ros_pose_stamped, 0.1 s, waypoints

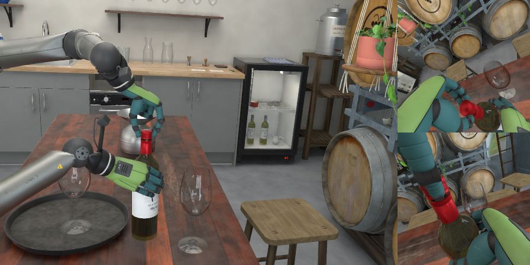R 651 14 975, 24 75 -62, 95 -30 -1, 66, tips 15 4 124, 21 85 126, 4 86 125, -13 85 121, -27 82 109. L 649 16 1110, 1 0 -100, -87 -49 0, 25, tips 16 -24 124, 24 -65 125, 6 -63 125, -10 -41 57, -21 -41 52. Camera 805 -998 1425, -2 96 -29, 100 3 6
right_pose: {position: {x: 0.6513, y: 0.0137, z: 0.9752}, orientation: {x: -0.728, y: -0.530, z: -0.350, w: 0.258}}
right_gripper: {position: 0.0661}
right_thumb: {thumb_x: 0.0150, thumb_y: 0.0040, thumb_z: 0.1242}
right_index: {index_x: 0.0213, index_y: 0.0846, index_z: 0.1256}
right_middle: {middle_x: 0.0044, middle_y: 0.0857, middle_z: 0.1253}
right_ring: {ring_x: -0.0125, ring_y: 0.0848, ring_z: 0.1212}
right_little: {little_x: -0.0272, little_y: 0.0822, little_z: 0.1088}
left_pose: {position: {x: 0.6488, y: 0.0156, z: 1.1101}, orientation: {x: -0.862, y: 0.506, z: -0.002, w: 0.001}}
left_gripper: {position: 0.0245}
left_thumb: {thumb_x: 0.0157, thumb_y: -0.0245, thumb_z: 0.1241}
left_index: {index_x: 0.0241, index_y: -0.0647, index_z: 0.1255}
left_middle: {middle_x: 0.0062, middle_y: -0.0633, middle_z: 0.1252}
left_ring: {ring_x: -0.0096, ring_y: -0.0407, ring_z: 0.0573}
left_little: {little_x: -0.0215, little_y: -0.0409, little_z: 0.0520}

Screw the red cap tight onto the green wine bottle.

right_pose: {position: {x: 0.6522, y: 0.0137, z: 0.9760}, orientation: {x: -0.726, y: -0.531, z: -0.353, w: 0.257}}
right_gripper: {position: 0.0518}
right_thumb: {thumb_x: 0.0170, thumb_y: 0.0371, thumb_z: 0.1203}
right_index: {index_x: 0.0204, index_y: 0.0679, index_z: 0.1242}
right_middle: {middle_x: 0.0050, middle_y: 0.0759, middle_z: 0.1239}
right_ring: {ring_x: -0.0120, ring_y: 0.0791, ring_z: 0.1213}
right_little: {little_x: -0.0272, little_y: 0.0821, little_z: 0.1088}
left_pose: {position: {x: 0.6483, y: 0.0151, z: 1.1112}, orientation: {x: -0.612, y: 0.791, z: -0.005, w: -0.002}}
left_gripper: {position: 0.0095}
left_thumb: {thumb_x: 0.0157, thumb_y: -0.0435, thumb_z: 0.1191}
left_index: {index_x: 0.0219, index_y: -0.0530, index_z: 0.1216}
left_middle: {middle_x: 0.0054, middle_y: -0.0553, middle_z: 0.1221}
left_ring: {ring_x: -0.0097, ring_y: -0.0410, ring_z: 0.0567}
left_little: {little_x: -0.0212, little_y: -0.0410, little_z: 0.0518}
